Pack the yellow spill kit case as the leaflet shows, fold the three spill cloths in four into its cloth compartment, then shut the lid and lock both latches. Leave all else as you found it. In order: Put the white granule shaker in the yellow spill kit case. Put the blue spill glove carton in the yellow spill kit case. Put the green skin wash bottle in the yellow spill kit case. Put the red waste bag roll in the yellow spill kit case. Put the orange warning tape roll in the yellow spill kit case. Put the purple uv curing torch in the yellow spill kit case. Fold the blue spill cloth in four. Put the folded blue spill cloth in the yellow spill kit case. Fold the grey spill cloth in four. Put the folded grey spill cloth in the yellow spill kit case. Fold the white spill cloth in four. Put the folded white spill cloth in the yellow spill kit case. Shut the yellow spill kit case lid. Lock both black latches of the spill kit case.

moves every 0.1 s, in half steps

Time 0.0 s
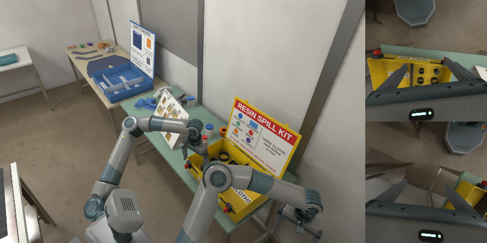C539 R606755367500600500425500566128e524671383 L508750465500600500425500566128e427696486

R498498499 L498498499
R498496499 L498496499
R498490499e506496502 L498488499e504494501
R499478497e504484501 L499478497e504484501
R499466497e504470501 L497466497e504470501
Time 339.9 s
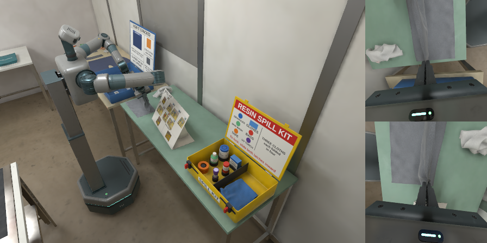C539 R413790672517597518583476550003e450686601 L377782722523597509417524449002e313679775

R477522486505500493500e497522509 L474524485505500493500e497532501
R484516490504500495500e498518506 L481518487504500495500
R488510492503500497500 L486512491
R494506494
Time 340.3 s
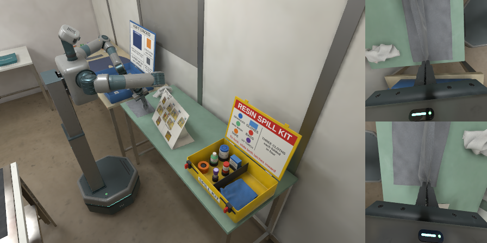C539 R411793671520596520582473550003e449689602 L374785721525596510418527450002e312683775

L495502496501500498500
hold
L499498497
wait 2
R497500497501500498500 L495500496
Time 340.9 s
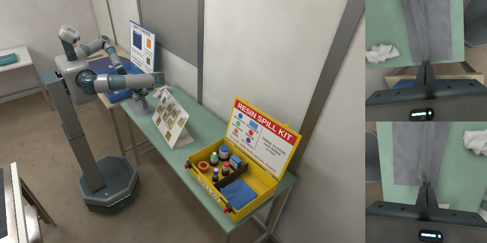C539 R411793670520596520582472550003e449690602 L373786720526596511418527450002e312684776

R493502495 L491506495503500499500
R484508490501500496500 L484514490503500497500
R479510488504500495500 L479522486506500496500
R474514485505500493500 L476528485505500493500
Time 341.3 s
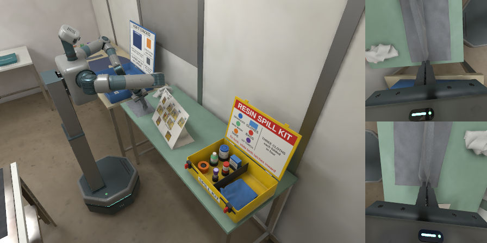C539 R409794669522595521582471550003e449692603 L372788719527596512418529450002e312687775

R472514484505500493500 L474530483505500493500
R472516484505500493500 L472532484505500493500
R474516485505500493500 L472530484506500496500
R476516485 L476530485506500496500
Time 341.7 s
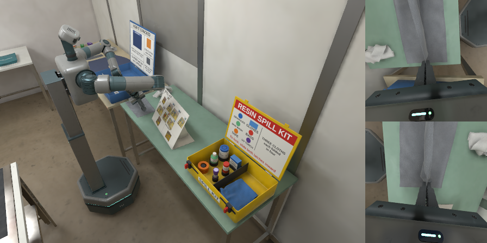C539 R405797667525594523581466549003e448698604 L367793717530594515419533451002e311694775

R477514486503500497500 L478528484
R479514486501500496500e495520509 L482526485501500496500
R479514486e492520510 L481526487501500496500e488538498
R479514486501500496500e492520510 L481526489501500496500e482544498
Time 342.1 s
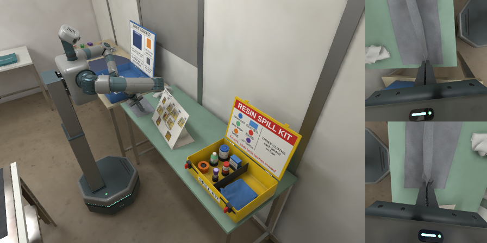C539 R401800665527593524580464548003e447702606 L364798715532594516420535452002e311700774

R479514486e494522506 L480524491503500497500e478548497
R484510490e494518504 L486518491
R488508492503500499500e497510503 L490512492
Re497506501 L495508496501500498500
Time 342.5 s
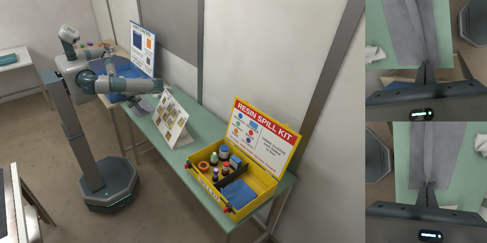C539 R399802664528593525579463548003e446705607 L362801714533593517420537452002e308707774

L497504497
hold
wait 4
R501498498
hold
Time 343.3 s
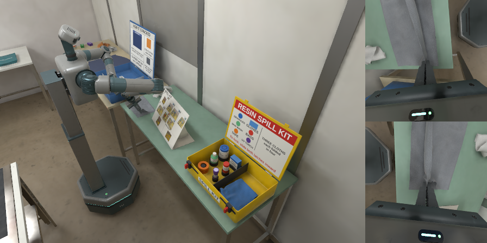C539 R398802663528592526579462548003e446705607 L361802714533593517421537452002e307708774

hold
hold
R500498500500500500540 L499498497500500500540
R500498500500500500540 L499498497500500500540
R500498500500500500540 L499498497500500500533
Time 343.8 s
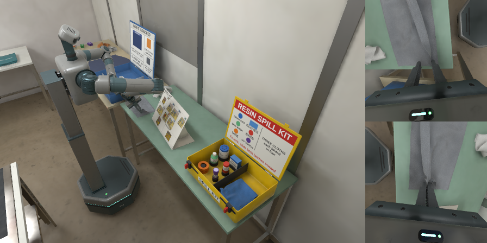C539 R399802663528592526579462548003e446705607 L361802714533593517421537452042e307707774

R499498497500500500540
R499498497500500500540
R499500497500500500526
hold
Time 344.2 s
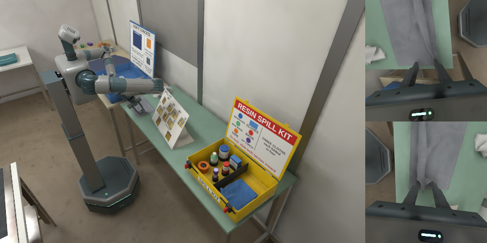C539 R399802663528592525579463548052e446705607 L361802714533593517421537452052e307707774

hold
R499498497
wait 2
R497498497499500502500 L499498497499500502500
R495498496497500503500 L497498497499500504500
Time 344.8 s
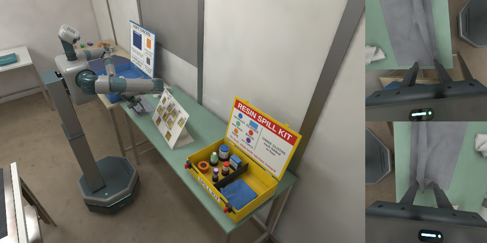C539 R398802663528593525580463548053e446705607 L361802713533593517420537452052e307707774

R491496495493500508500 L493496495495500509500
R488496492491500514500 L490496492491500514500
R486494491490500518500 L488494492488500517500
R485494488486500521500 L487494489487500519500
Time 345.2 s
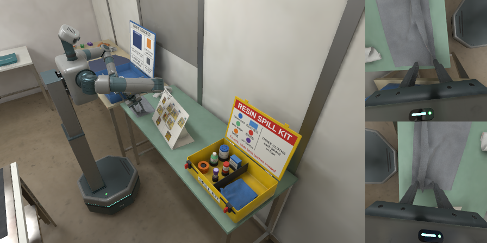C539 R397802662521596520582472550053e446703606 L360802713526596512418528450052e308705774

R482492490486498521500 L487492489486500521500
R482492490486500521500 L485494488486500521500
R482494490486500521500 L486494491486500521500
R485494488487500519500 L486494491487500519500e509470503
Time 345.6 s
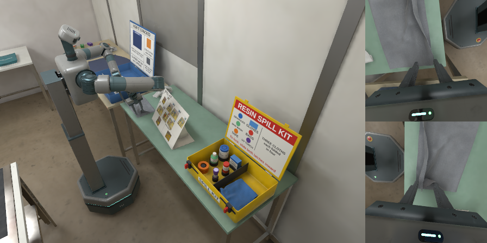C539 R394801661510599512584485552053e448699604 L358801711514599504415515449052e309700775

R488494492490500516500 L488494492488500515500e508474503
R489494494494500511500 L491496495492500510500
hold
hold
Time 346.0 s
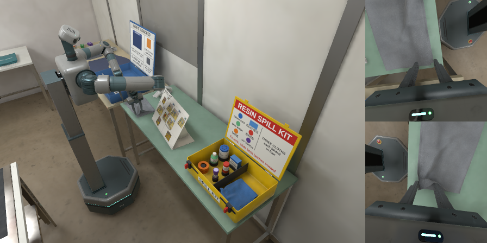C539 R393800660504600509585492552053e448697604 L357800711509600500415508448052e310697775

hold
L499498497
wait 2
R499492496499500502504e501484503 L499492497499500502504
R501482496497502503500e502480501 L497482497499502504500
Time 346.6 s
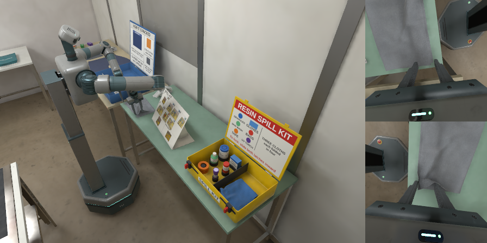C539 R393800660503600509585493552057e448697604 L356800711508600500415507448056e310697775

R504464495495504507500e507462492 L498464495495504507500
R506450496492506510504 L496448492495508509504
R512444502492516510500 L498442489495516509500
R521446514493526508500 L500444487497526508500
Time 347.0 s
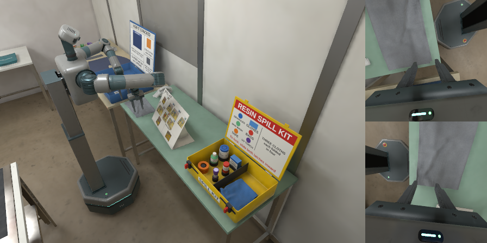C539 R394792660499600505588499548061e449690602 L356792710504600497412502453060e310691776

R529452527494538504500 L503454484500536506500
R536460536496544501500 L507460486502544505500
R536464542494548498500 L508466482505548504500
R538468543494548498500e497476522 L510466482506548502500e545458486
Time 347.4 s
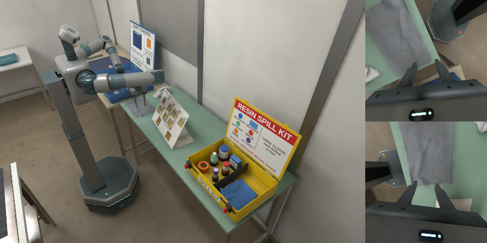C539 R400786666498600502597501525061e449686603 L358786707500600497403500476060e315684774

R537468545494548498500e494480523 L509468480506548502500e544460482
R537470545496548499500e494482523 L512470483504548499500e543458479
R532474543496548499500 L511474481504548499500e538466481
R529480540496548499500 L512480483504548499500
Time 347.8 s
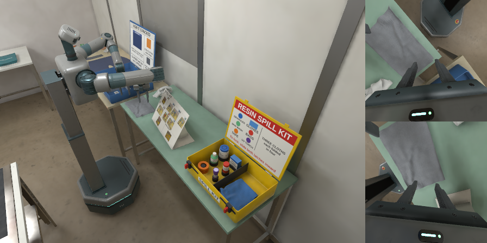C539 R406782673499600499600501497061e448682607 L360781705500600500400500503060e322677771

R524482536496548501500 L512482483504548499500
R521484537496548501500 L512484485504548499500
R522486535496548501500 L512486483504548499500
R521488537497548501500 L512488483503548499500
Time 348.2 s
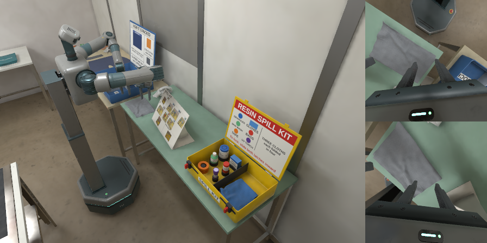C539 R410779680498600497595501470061e447682610 L362779702501600503405500530060e327674769

R521488537497548501500 L512488483503548497500
R519488536497548501500 L512490483503548497500
R517490538496548501500 L513490481505548498500e529476483
R513492536496548501500 L515492482504548499500
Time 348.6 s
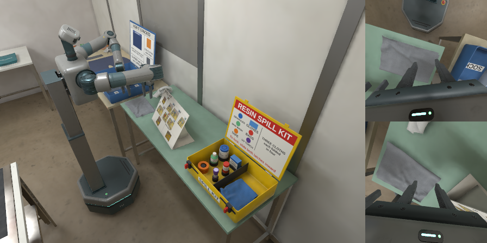C539 R413778686496600495583501445061e446683614 L364778700503600504417500555060e332671766

R506496538496546501500 L520494477504548499500
R496500541497546501500 L527498471503546499500
R478508545497542501500 L537508460503542497500
R461516550498538499500e472516558 L547516451503538497500
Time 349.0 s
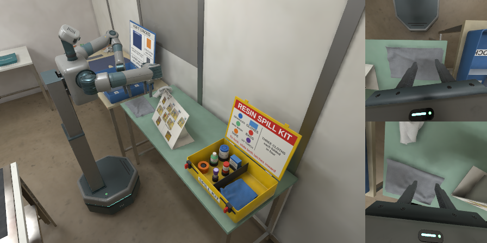C539 R412778693494600494567500425061e444684620 L369778695505600505434500575060e338669761

R451522549500532500500e471518560 L551522446501532496500
R453522545500528500500 L549522449501528498500
R459520532500520500500 L535520459501520498500
R471510522500514500500 L524510472501514498500
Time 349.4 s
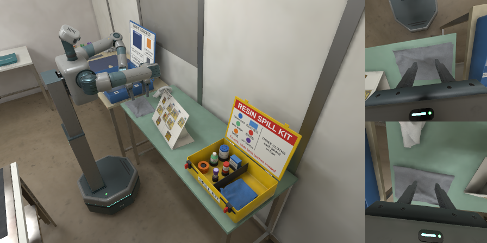C539 R405782701493600495554499416061e439687628 L377782688507600505446500584060e348672754

R483504511 L512506485
hold
L499500496500502500500
hold
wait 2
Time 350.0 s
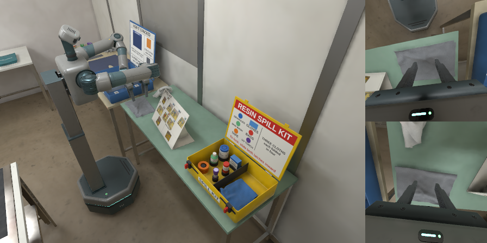C539 R404782702493600495553500415061e438687630 L378782686507600505448500585060e350673752

R499506497 L499506497
R498516499 L499516497500498500500e506510496
R498534499 L498536495
R500550500502498501500 L498550495
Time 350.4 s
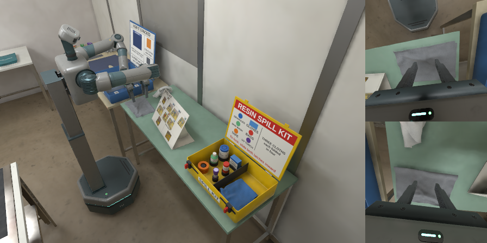C539 R404786702493600495553499415061e438689631 L378786686507600505447500585060e351674752

R500564500 L496564492500498500500
R502570501502498501500 L494570492500496500500
R502568501500498500500 L496570492
R500564500500498500500 L496566492
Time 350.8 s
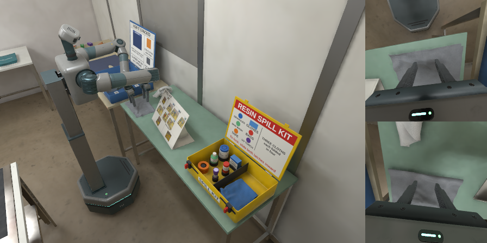C539 R404797702492600495554500416061e436696631 L378797685506600505446500584060e352684751

R500554500 L498554495501498498500
R498544499 L497544497
R499536497 L499536497
R499530497 L498530499
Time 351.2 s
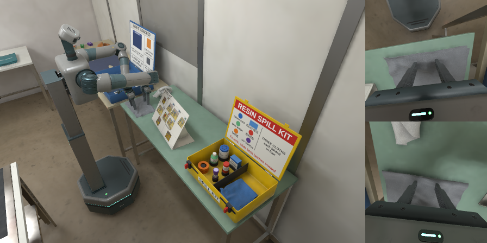C539 R404805702492600495554500416061e435702632 L378805685507600505445500584060e353692750

R501524498 L497524497
R498516499 L498516499e500510500
Le503502497
hold
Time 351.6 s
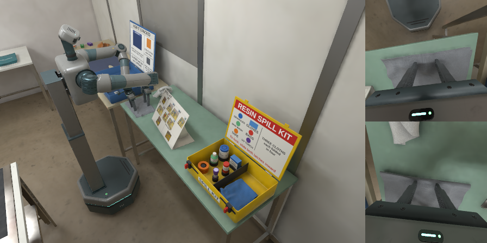C539 R404808702492600495554500416061e434704632 L377808685507600505445500584060e353694749

hold
R499502497
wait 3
R499502497500500500491 L498502499500500500491
hold
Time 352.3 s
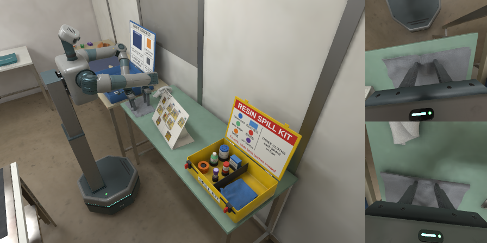C539 R404808702493600495554500416052e434704632 L377808685507600505445500584051e353694749

hold
hold
R499502497500500500494 L498502499500500500494
hold
